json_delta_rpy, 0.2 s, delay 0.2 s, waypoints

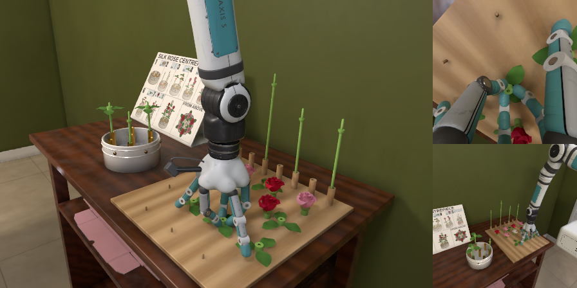R 520 -71 28, 0 0 -100, 100 0 0, 14, tips 0 -6 145, 99 -32 141, 13 16 146, -12 14 146, -103 -33 137. Base. Camera 135 -471 418, 63 69 -37, 75 -66 3

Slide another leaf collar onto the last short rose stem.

{"arm": {"position": {"x": -0.9, "y": 3.0, "z": 25.4}, "rotation": {"roll": -0.4, "pitch": -0.2, "yaw": -0.7}, "grip": 0.00, "thumb": {"thumb_x": 0.0, "thumb_y": 2.4, "thumb_z": -1.4}, "index": {"index_x": 2.6, "index_y": -0.7, "index_z": -2.0}, "middle": {"middle_x": -4.0, "middle_y": -3.4, "middle_z": -2.2}, "ring": {"ring_x": 4.1, "ring_y": -3.1, "ring_z": -2.1}, "little": {"little_x": 10.0, "little_y": 3.0, "little_z": 5.8}}, "base": {"forward": 0.0, "left": -0.2, "turn_left": 0.0}}
